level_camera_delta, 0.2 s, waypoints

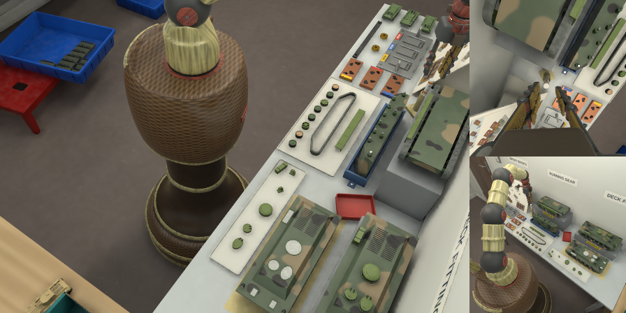R 635 897 1005, 1 100 -1, -100 1 8, 36. Base. Camera 1089, 0 80 59, 100 0 0

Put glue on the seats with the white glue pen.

R501502500500500500500 B500500500
